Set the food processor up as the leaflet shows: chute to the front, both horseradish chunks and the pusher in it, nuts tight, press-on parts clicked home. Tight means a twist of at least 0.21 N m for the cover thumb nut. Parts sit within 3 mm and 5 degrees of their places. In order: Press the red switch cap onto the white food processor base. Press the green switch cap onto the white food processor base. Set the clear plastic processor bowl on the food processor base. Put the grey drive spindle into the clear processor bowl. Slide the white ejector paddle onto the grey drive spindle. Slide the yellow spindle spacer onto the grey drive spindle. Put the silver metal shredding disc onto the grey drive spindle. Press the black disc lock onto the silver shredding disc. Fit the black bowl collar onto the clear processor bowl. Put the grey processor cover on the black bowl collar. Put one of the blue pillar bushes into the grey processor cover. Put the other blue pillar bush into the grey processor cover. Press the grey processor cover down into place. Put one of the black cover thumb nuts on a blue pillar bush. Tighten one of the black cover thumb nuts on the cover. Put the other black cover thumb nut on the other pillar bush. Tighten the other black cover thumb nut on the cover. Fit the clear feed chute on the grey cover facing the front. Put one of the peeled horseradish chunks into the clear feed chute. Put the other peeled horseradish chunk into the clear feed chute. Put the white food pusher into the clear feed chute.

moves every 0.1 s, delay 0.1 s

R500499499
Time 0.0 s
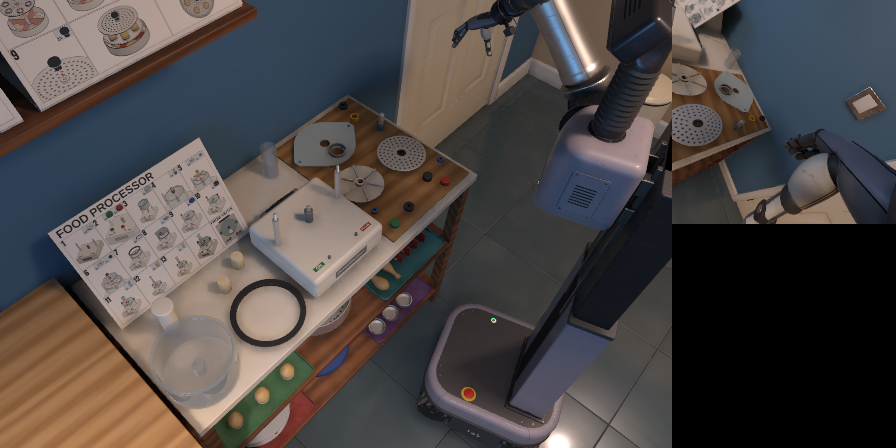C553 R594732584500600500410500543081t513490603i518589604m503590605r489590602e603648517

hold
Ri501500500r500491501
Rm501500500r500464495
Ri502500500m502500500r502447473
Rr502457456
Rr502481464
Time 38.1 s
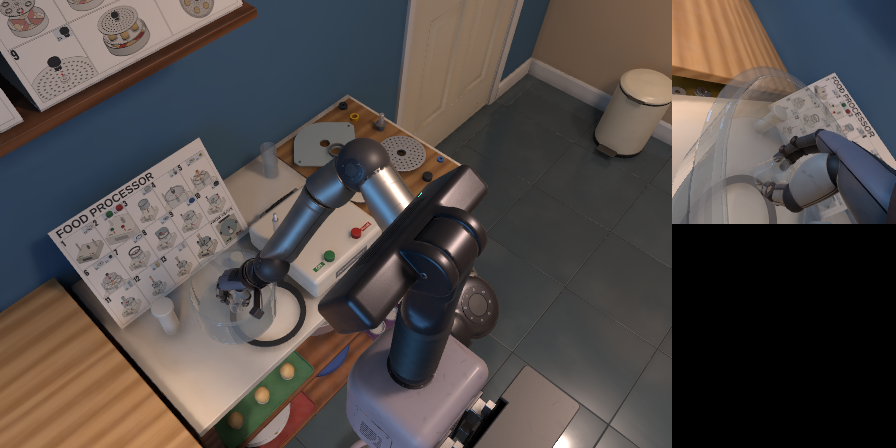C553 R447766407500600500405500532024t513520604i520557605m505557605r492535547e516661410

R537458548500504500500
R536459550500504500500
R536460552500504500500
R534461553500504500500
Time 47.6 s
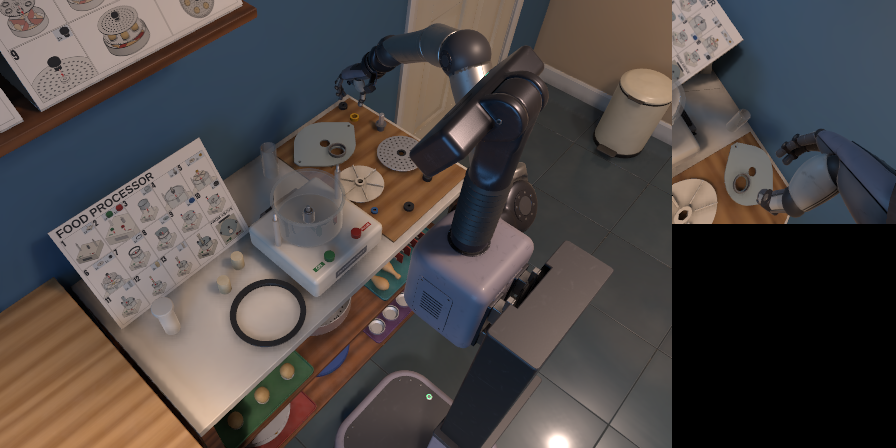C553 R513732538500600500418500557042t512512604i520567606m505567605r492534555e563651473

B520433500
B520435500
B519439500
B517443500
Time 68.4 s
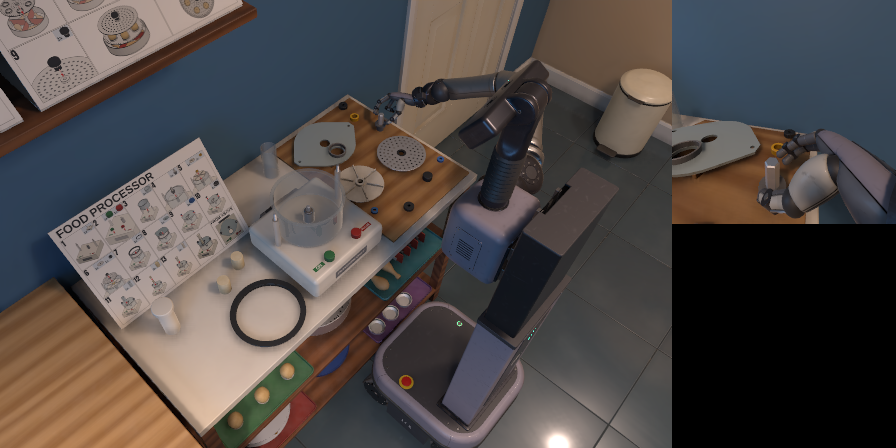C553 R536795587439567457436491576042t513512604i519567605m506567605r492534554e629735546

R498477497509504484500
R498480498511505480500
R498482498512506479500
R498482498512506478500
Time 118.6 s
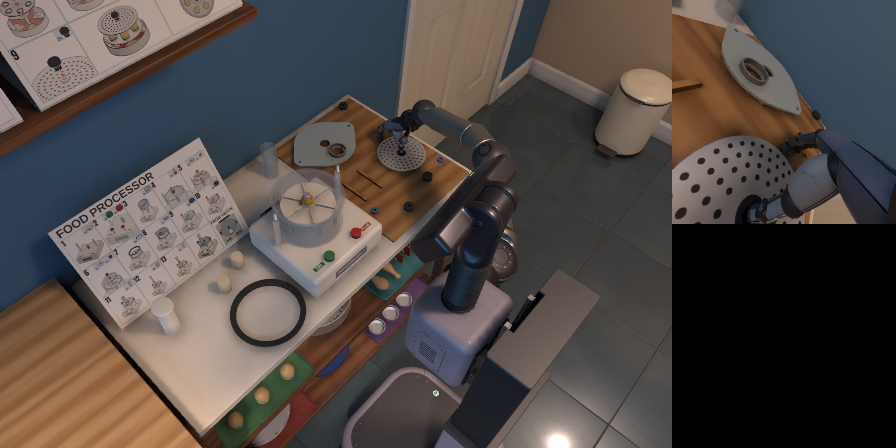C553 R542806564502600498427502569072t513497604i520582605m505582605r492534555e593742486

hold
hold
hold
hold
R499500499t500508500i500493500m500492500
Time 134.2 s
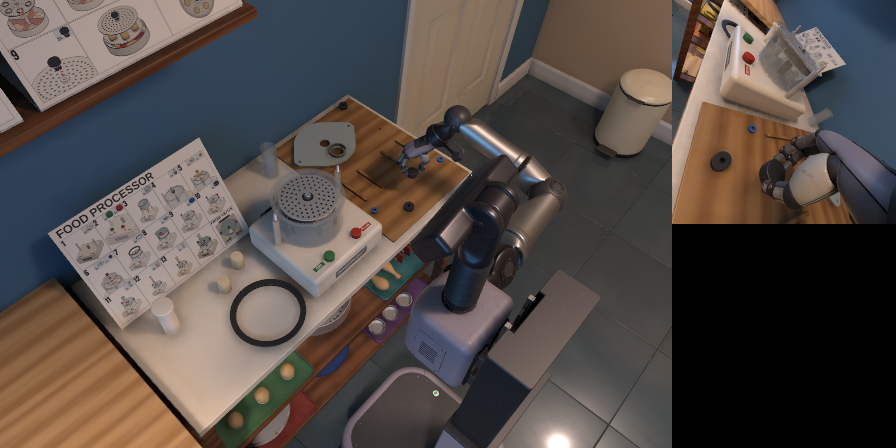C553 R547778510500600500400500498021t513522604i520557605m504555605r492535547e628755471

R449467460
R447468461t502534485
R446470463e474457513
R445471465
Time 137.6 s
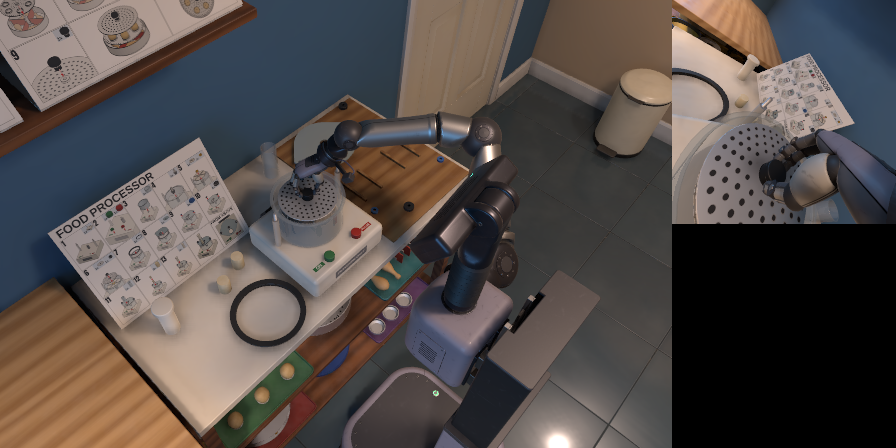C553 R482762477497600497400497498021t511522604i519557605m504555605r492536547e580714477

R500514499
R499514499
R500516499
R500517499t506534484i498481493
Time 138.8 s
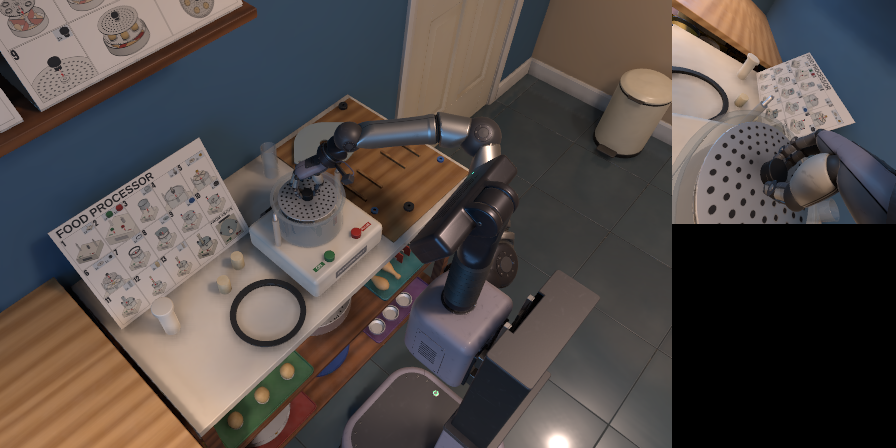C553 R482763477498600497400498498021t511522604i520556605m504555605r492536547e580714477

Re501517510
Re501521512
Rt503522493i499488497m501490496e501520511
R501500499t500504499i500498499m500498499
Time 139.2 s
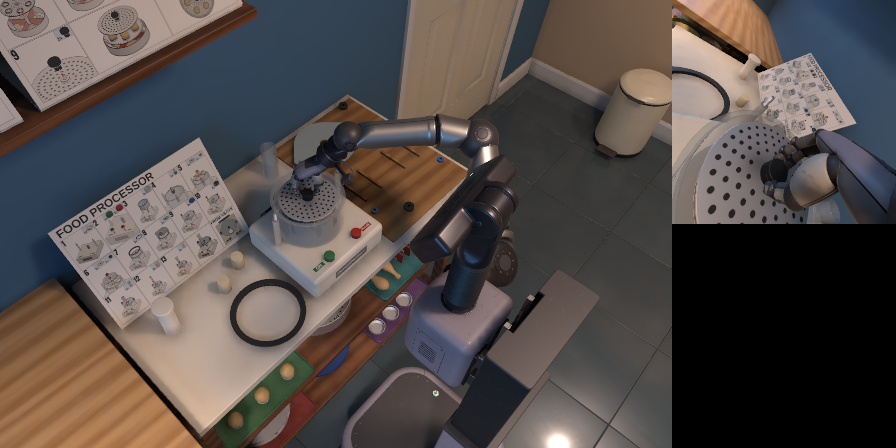C553 R482763477498600497400498497021t511522604i520557605m504555605r492536547e580720480

R500499499t500499500i500501500m500501500
Rt500498500i499502500m499502500
Rt500497500i499503500m500503500
Rt500494500i500506500m500506500r500499501
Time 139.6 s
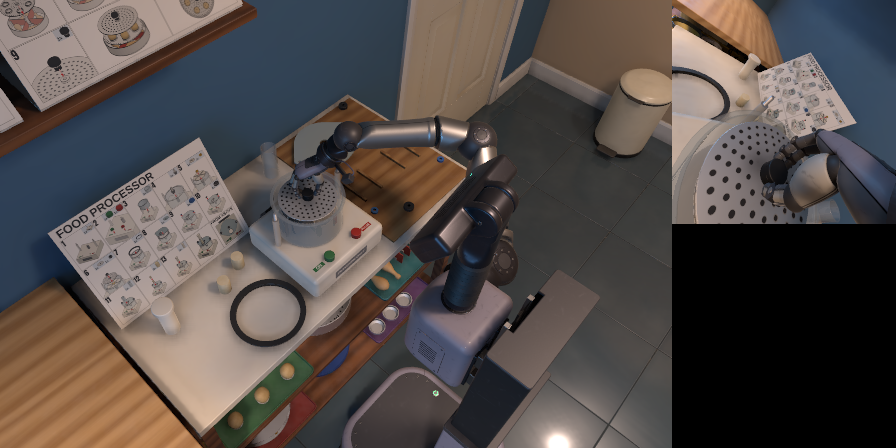C553 R482763477498600497400498497027t511519604i520559605m504558605r492536547e580721481

Rt501492500i500509500m501510500r500499504
Rt501494500i500505500m501507500r500498505
R500494498t501497500m501503500r500498505
R500480498t501500500r500499505
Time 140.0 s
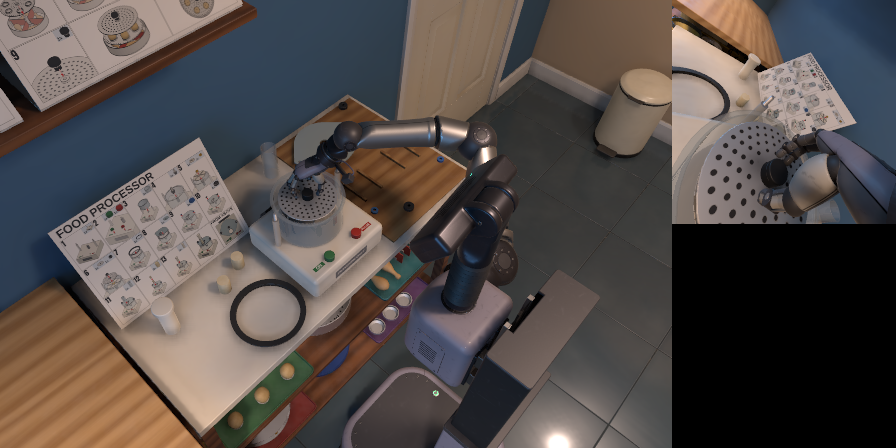C553 R482762477498600497400498497041t512512604i520566605m505566605r492533552e580721481

R498464496
R493450490500500501500
R485450480
R474464466501500502500e476482487
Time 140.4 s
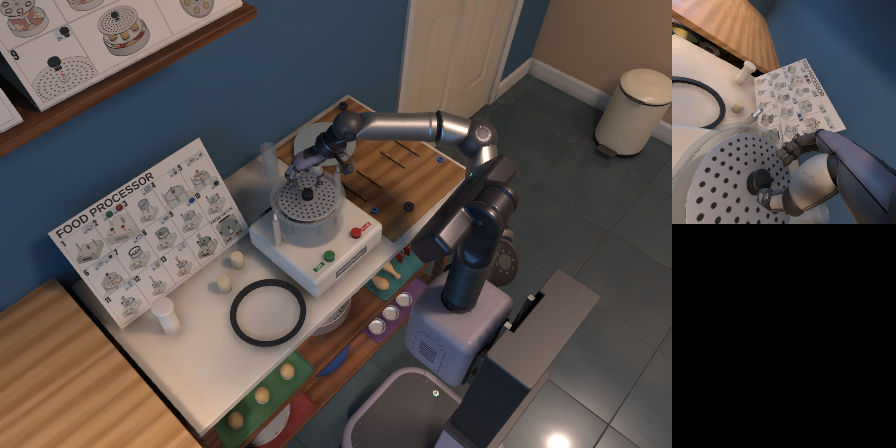C553 R480750475498600497400497497041t512513604i520566605m505566605r492533555e578717478

R466485456501500503500
R462506450501500504500
R462522450501500506500
R463533451500500507500
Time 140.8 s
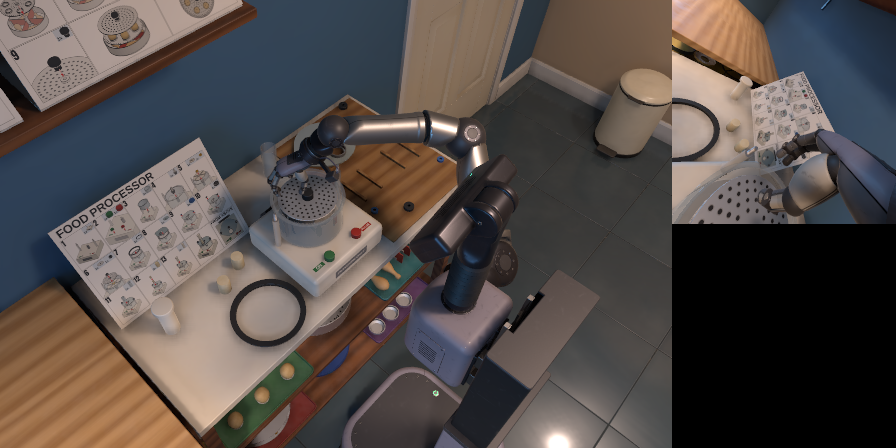C553 R469748461494600498400494497041t512513604i520566605m505566605r492533555e569712474

R464539452500500509500e471497488
R465543454500500510500e469497486
R467545455500500511500e467496482
R468546456501500511500e463494476
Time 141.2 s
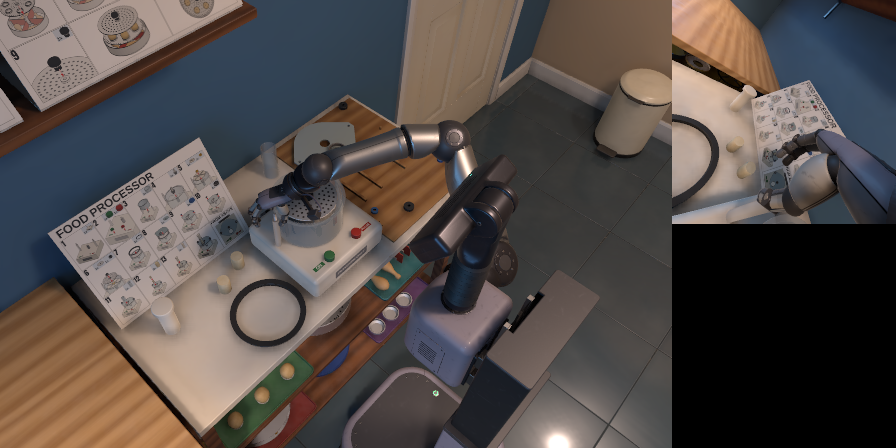C553 R456763445483598498402483498041t512513604i520566605m505566605r492533555e559711469

R469548456501499509500
R469549457e454507475
R469550458500499501500e451519478
R469551459500499496500
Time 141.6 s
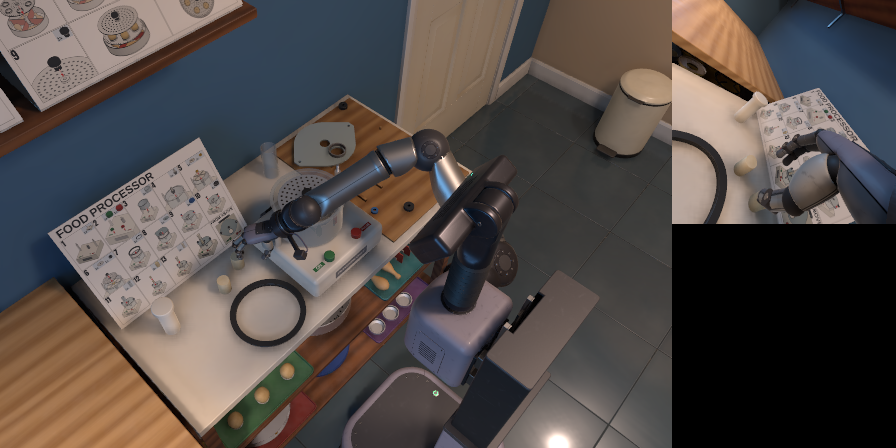C553 R446779432478598499403478497041t512513604i520566605m505566605r492533555e545712461

R469551461500500492500
R470551462500500490500
R474548467500500490500
R481541475
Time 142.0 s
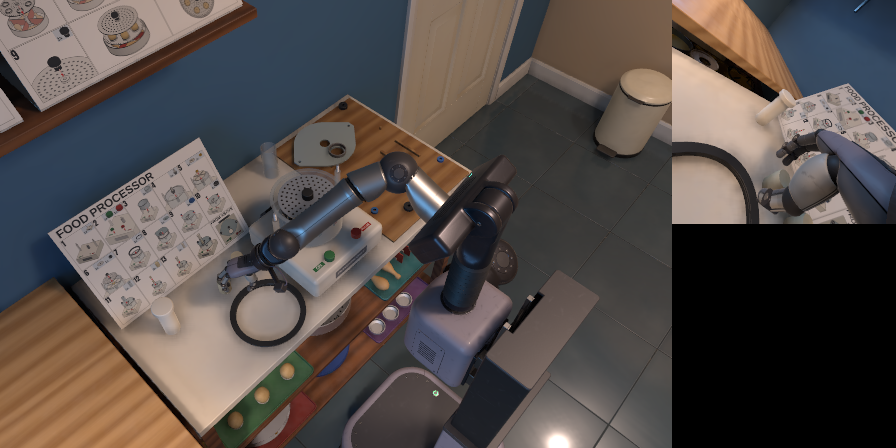C553 R438793422487599499401487497041t512513604i520566605m505566605r492533555e530722452

R488530483501500496500
R494518491
hold
hold
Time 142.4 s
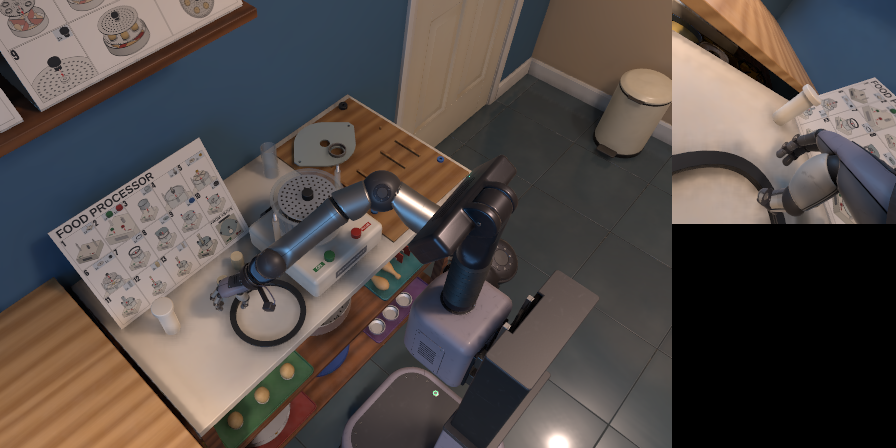C553 R436801418491600500400491497041t512513604i520566605m505566605r492533555e524727448

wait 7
R501500500
hold
hold
hold
R501507500500500501500t500505500i500495500m500496500e499506503
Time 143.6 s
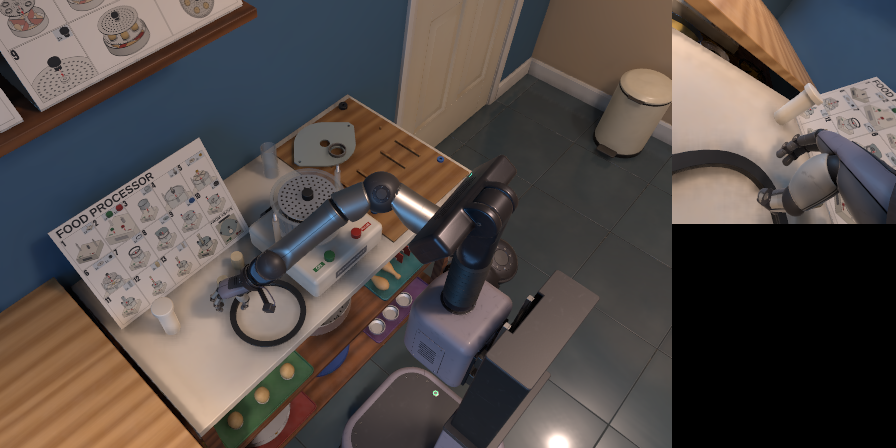C553 R436801418491600500401491497041t512513604i520566605m505566605r492533555e524727448

R501514501e498508502
R501519501t500505500i500495500m500496500
R501518500t500504500i500495500m500496500
R500512499t500504500i500495500m500496500
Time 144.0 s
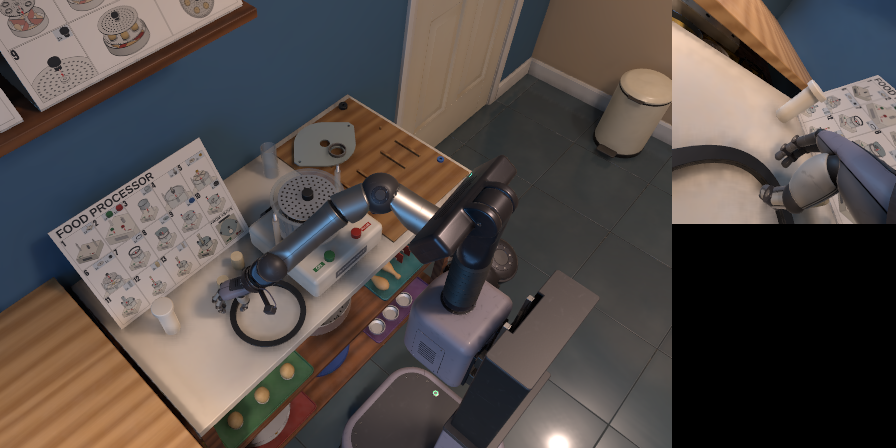C553 R436805418490599500401490497031t513518605i520561605m505561605r492533555e524730448

R500506499t500504500i500495500m500496500
Rt500504500i500495500m500496500
Rt500505500i500495500m500496500
Rt500505500i500495500m500496500
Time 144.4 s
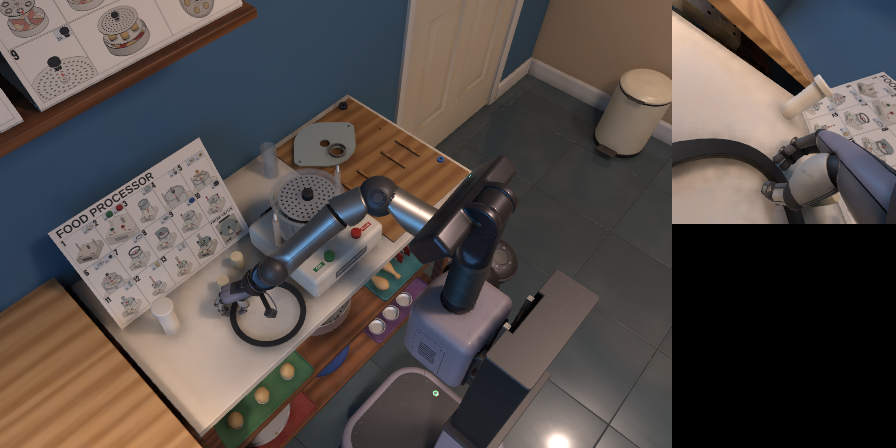C553 R436808418490599500401490497019t513523605i520554605m505556605r492533555e523731448

Rt500504500i500494500m500496500
Rt500505500i500494500m500496501
Rt500505500m500496501
Rt500500499i500500499m500495500
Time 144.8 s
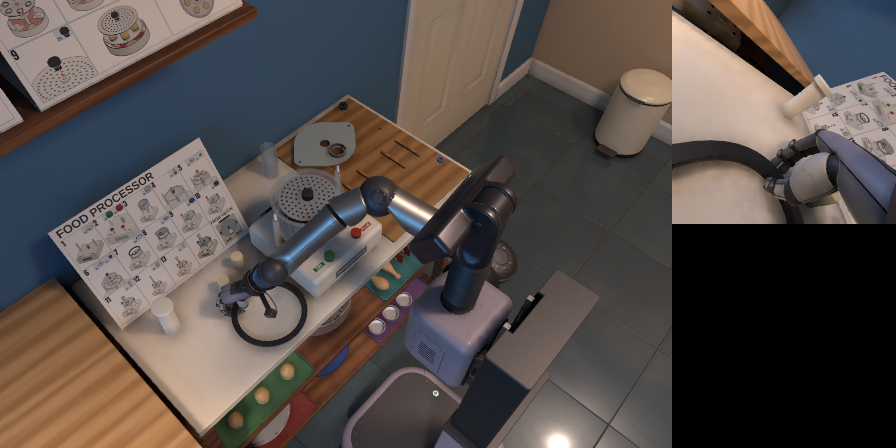C553 R436808418490599500401490497012t513526605i520550606m505552606r492533555e523731448

Rt500500499m500494499
Rt500505499i499496499m500498499
Rt501512497i499493498m500498498r500501499
R501496500t501517495i499492498m500496497r500500498
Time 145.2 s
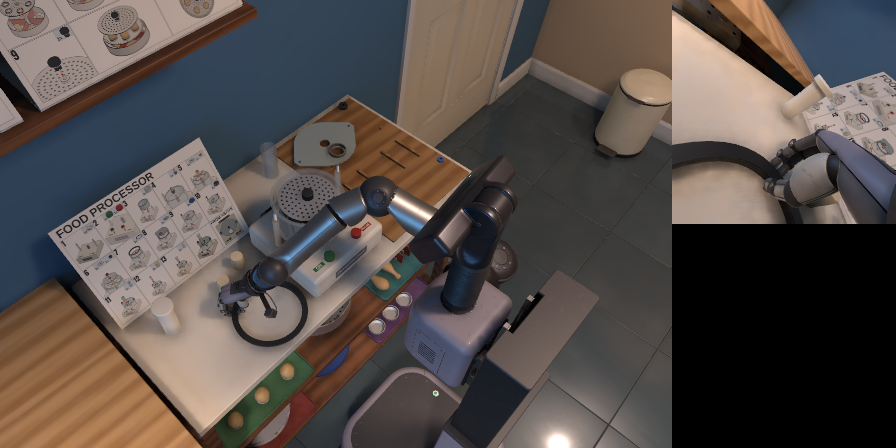C553 R436808418490599500401490497010t513526605i520549606m505549605r492534555e523731448

R500492500t502518494i498491497m500494497r500500497
R500488500i498491497
R500486499t502516495r500500498
R501484499m499493497r500500498
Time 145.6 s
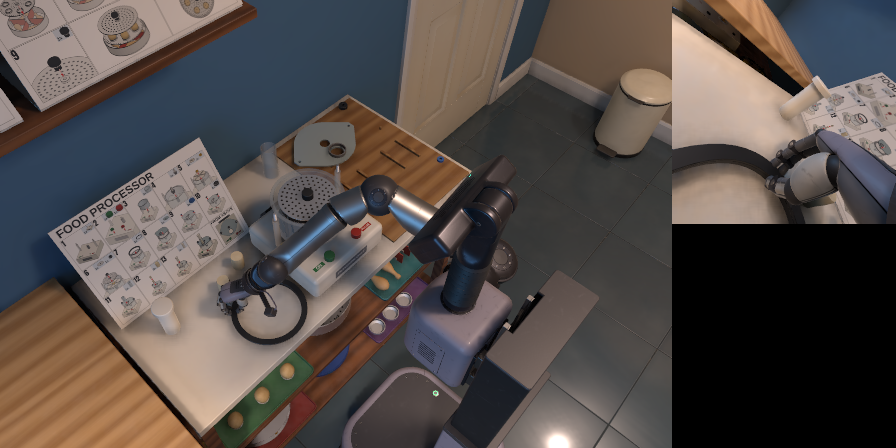C553 R436806418490599500401490497008t512528604i520548606m505549605r492534552e524729448

R501483499
R501481499r500500498
R500480500
R500484500m500494498r500501498
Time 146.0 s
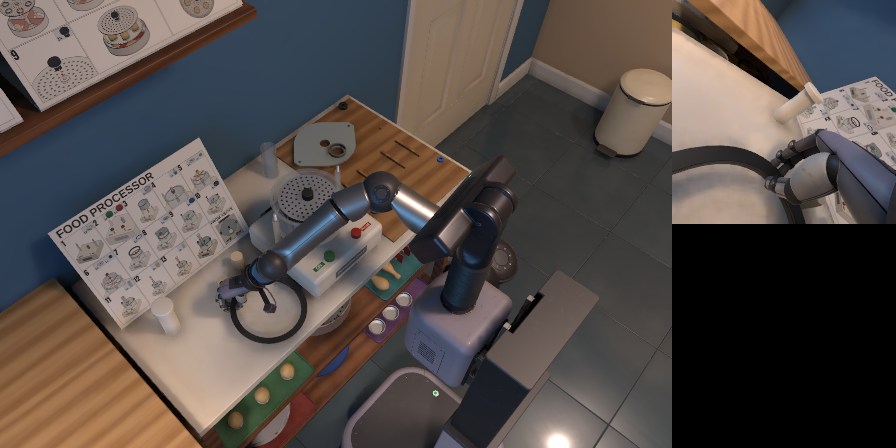C553 R436800418490599500401490497008t512527605i520548606m505549605r492534550e525726448

hold
hold
Ri498491497r500501499
hold
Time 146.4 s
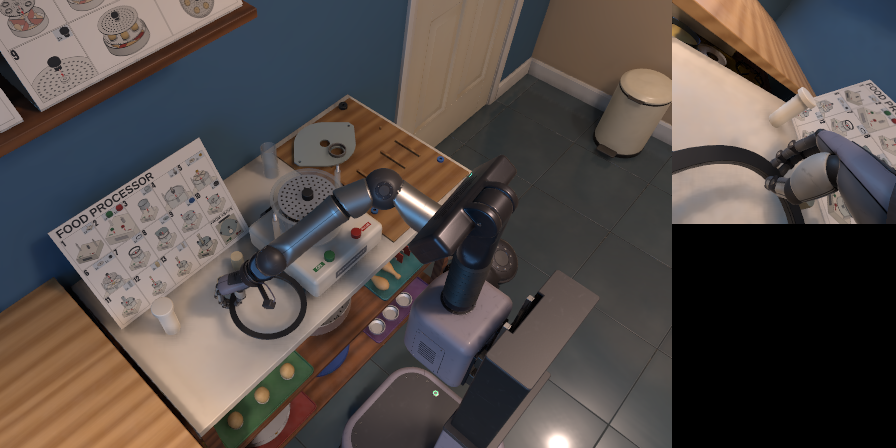C553 R436797418490599500401490497008t512527605i520548606m505549605r492535548e526725448

hold
R501485499500502500500
R500469500500504501500
R500451502500506501500e511481502
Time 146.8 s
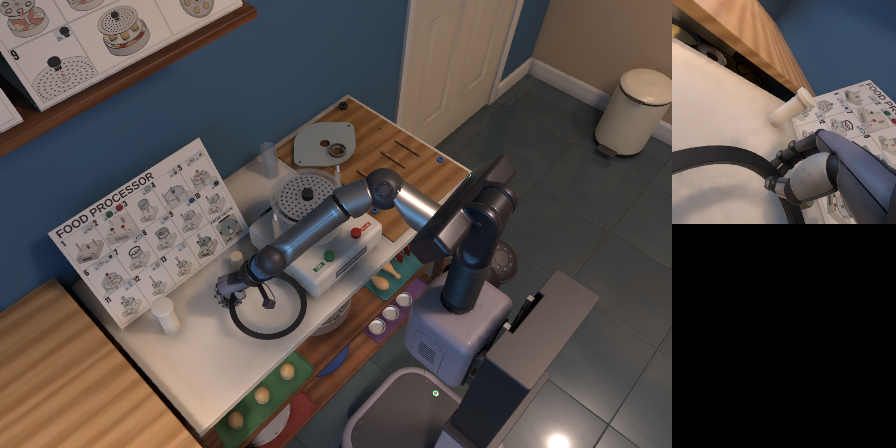C553 R436796418490599500401490498008t512527605i520548606m505549605r492535548e526723448

R500440504500507500500
R499434508499508500500
R499431511499508500500
R499431516499508500500
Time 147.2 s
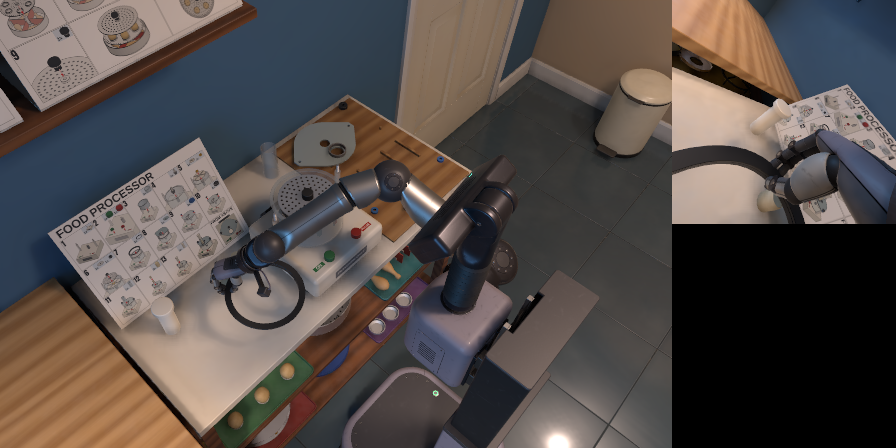C553 R435775420489599500401489507008t512527605i520548606m505549605r492535548e531717448

R500432521500508500500e512484501
R500435528500509500500e511488502
R501439535500509500500e510491504
R504446543500509500500
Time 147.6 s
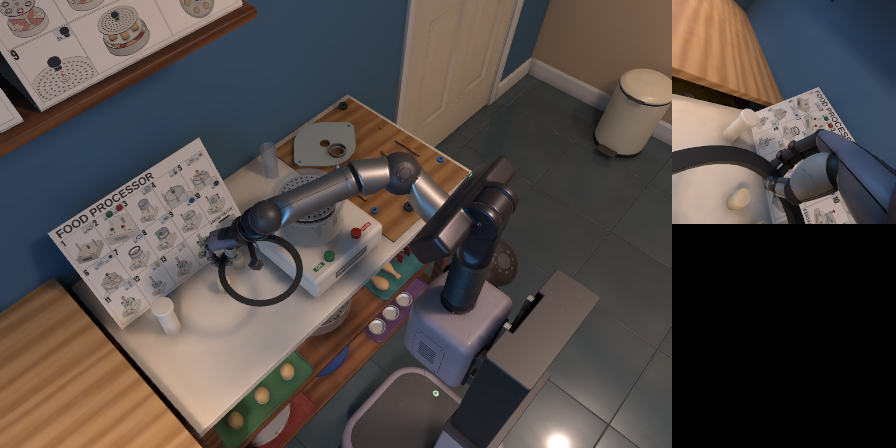C553 R435754429489599501402489516008t512527605i520548606m505549605r492535548e534712449

R507452550500508501500
R511460556500508501500
R515469560500509501500
R520479563500509500500
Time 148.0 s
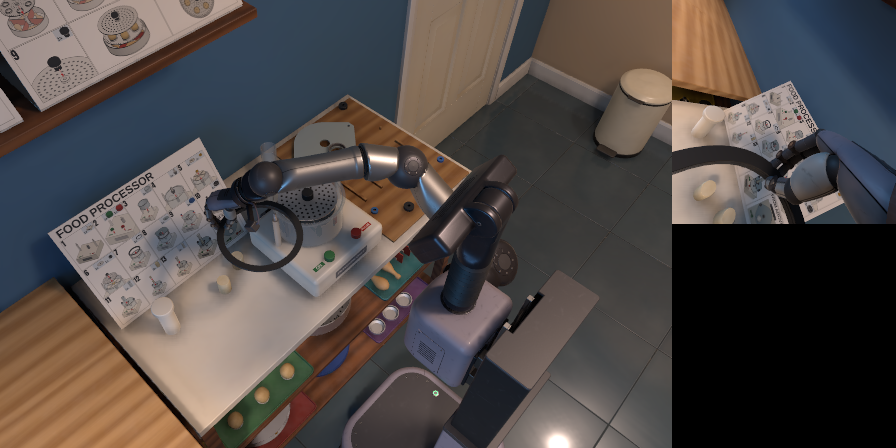C553 R436742443488599502404488524008t512527605i520548606m505549605r492535548e538710452

R525487563500509500500e523501525
R530495562500509500500
R534503561500509500500t503516495i498490496m500495498r500501499
R538510558500509500500
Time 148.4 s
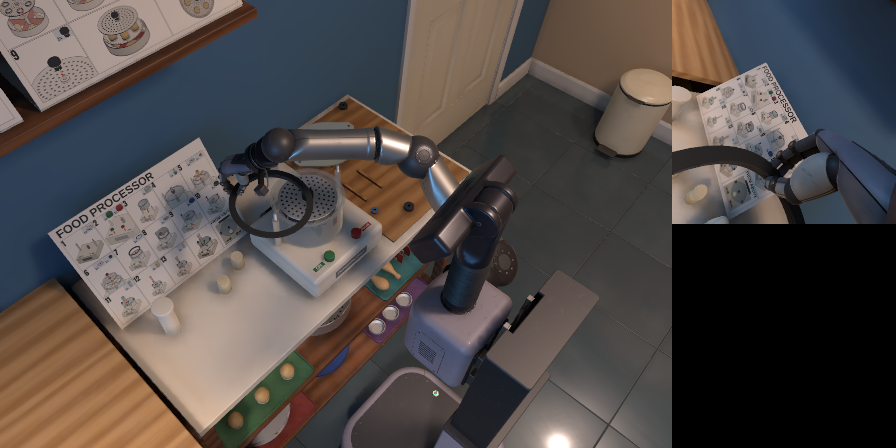C553 R445738466488599503407488534008t512527605i520548606m505549605r492536547e547710461

R540516554500509500500
R540523547500508500500e540506527
R538529540500508500500e537509525
R529531528500507500500e529509519
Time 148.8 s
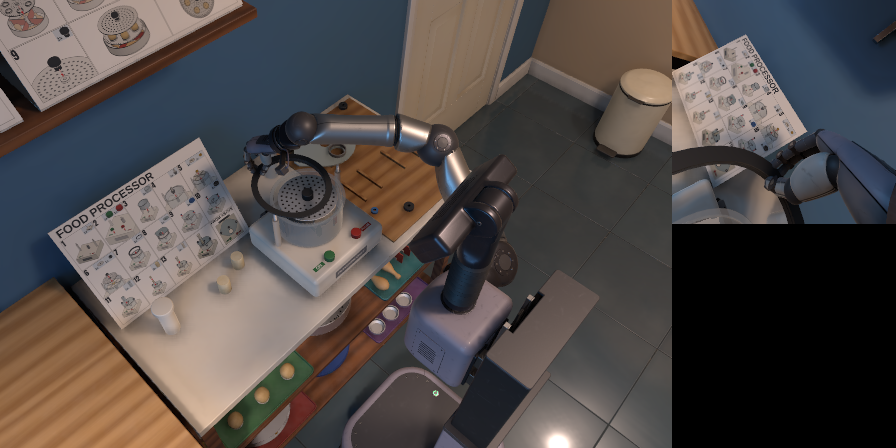C553 R457744482487599504411487543009t512527605i519548606m505549605r492536547e559711470

R520529517
R510519507500503500500
hold
hold
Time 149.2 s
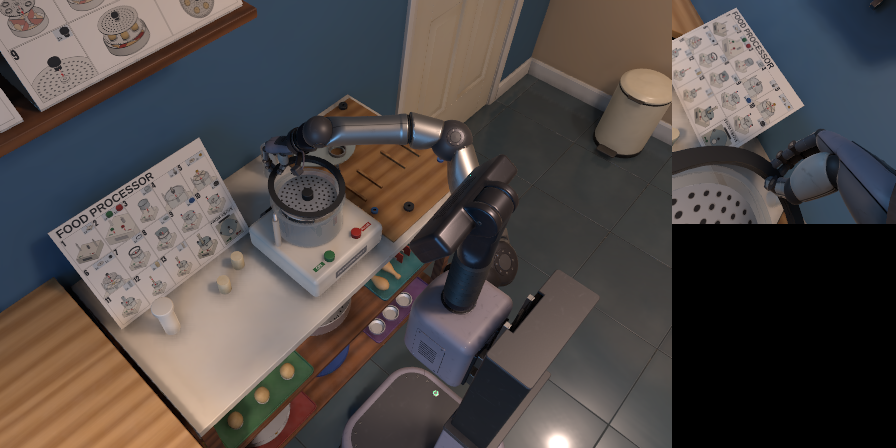C553 R462752487487599504413487547009t512527605i519548606m505549605r492536547e564713473

R500501499
R500500499
hold
hold
hold
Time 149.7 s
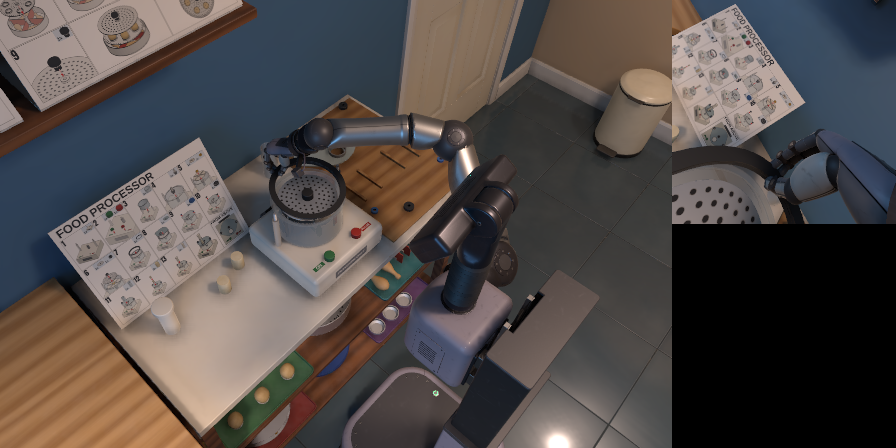C553 R462752487488599504413487547009t512527605i519548606m505549605r492536547e564713473

hold
R500499498
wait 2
R498504498500500499500
R497510498499500498500
R497513499
R497513499500500498500
R499510499
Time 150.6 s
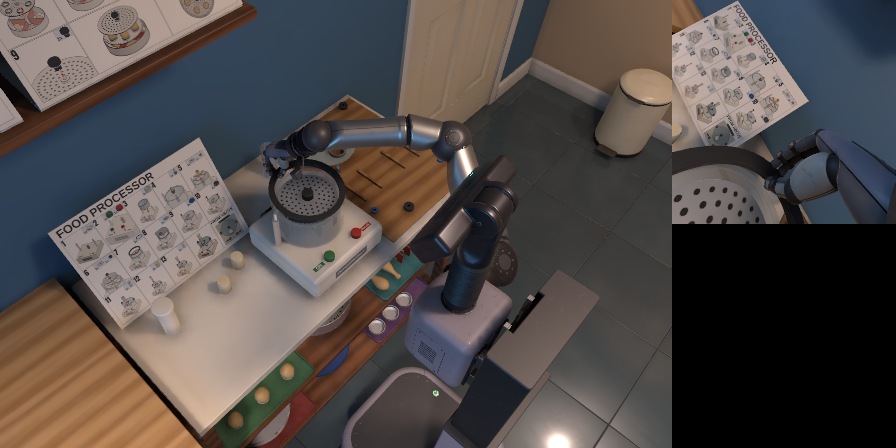C553 R461756487489599504413489547009t512527605i519548606m505549605r492536547e562714473

R499508498
R500505498
hold
R500501499
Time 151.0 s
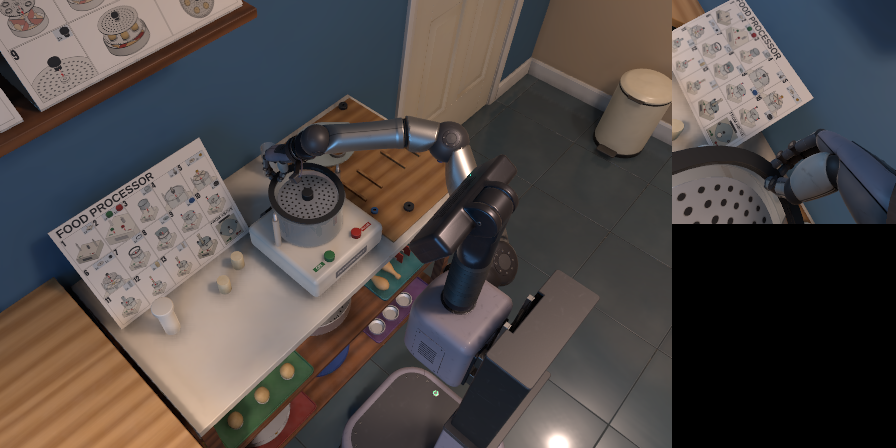C553 R461758487490599504412489547009t512527605i519548606m505549605r492536547e562714473

hold
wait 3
R501500499
R501502499
R501504499
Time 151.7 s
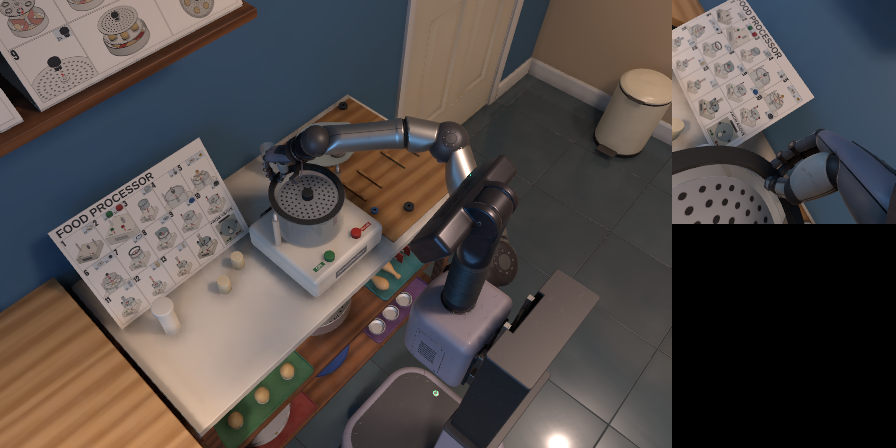C553 R461759487490599504412489547009t512527605i519548606m505549605r492536547e562714473

R501506499
R501507499
R501507499
R500506499
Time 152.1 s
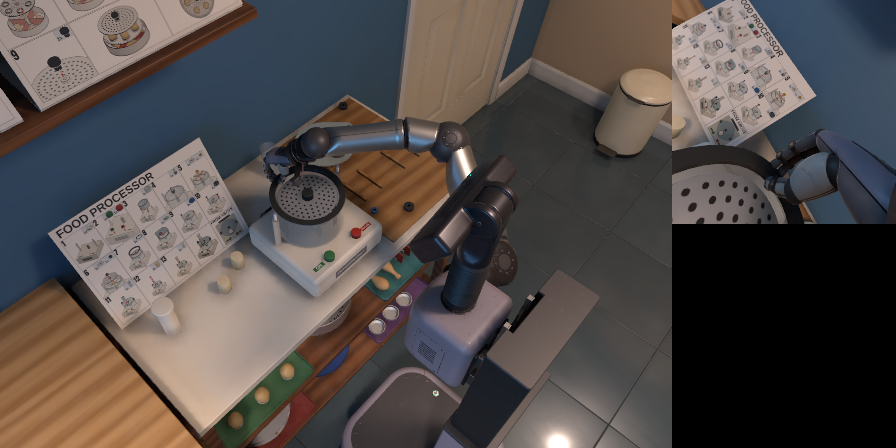C553 R462761487490599504412489547009t512527605i519548606m505549605r492536547e562715473

R500505498m500496499
R500505498
R500505498
hold
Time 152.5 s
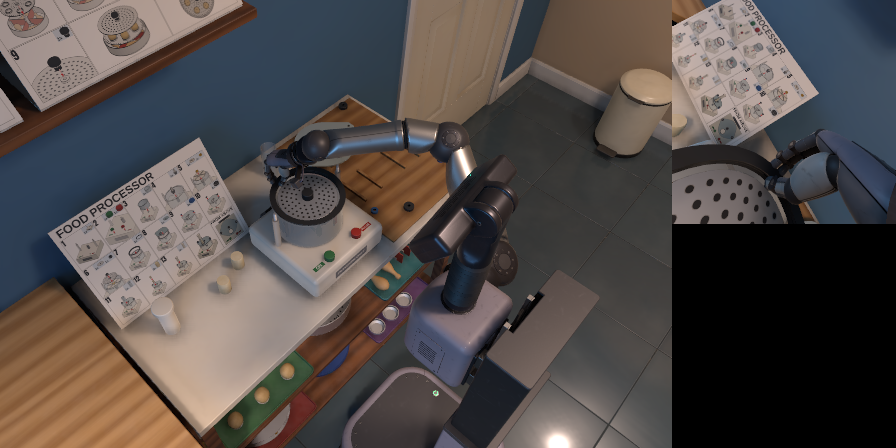C553 R462762487490599504412489547009t512527605i519548606m506549606r492536547e562715474

hold
hold
hold
R500499499t501508498i500495498m500497499
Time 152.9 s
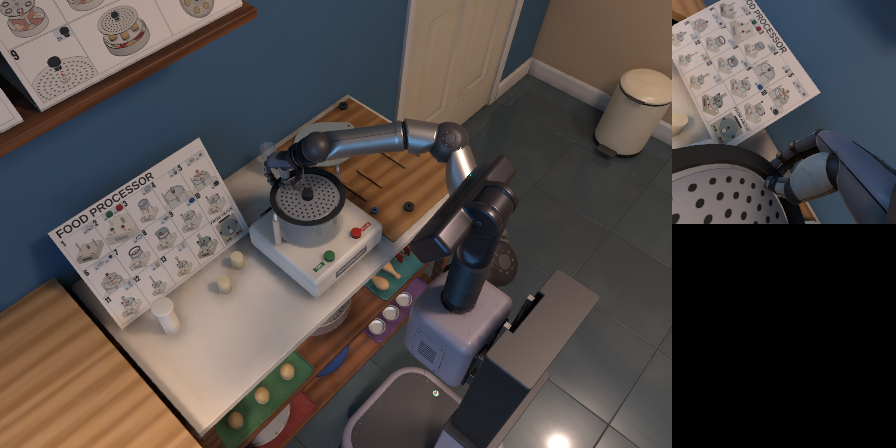C553 R462763487490599504412489547010t512527605i520549606m506549606r492536547e562715474

Rt500499500i500499500m500499500
R500498499t500498500i500501500m500502500
Rt500497500i499503500m500503500
Rt500496500i500504500m500504500
Rt500492499i500508499m500508499r500499502
Rt500488499i500510499m500509499r500499504
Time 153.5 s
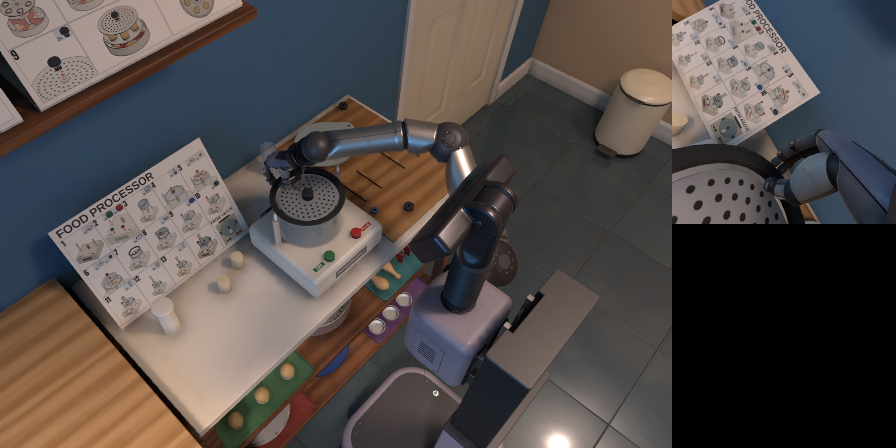C553 R462763487490599504412489547017t512524604i520554606m506554606r492536547e562715474

R500497499t500489500i500507500r500499504
R501485500500501500500r500499505
R503473503i500501500r500499504
R511470518499502499500t500503500r500499504e509498502
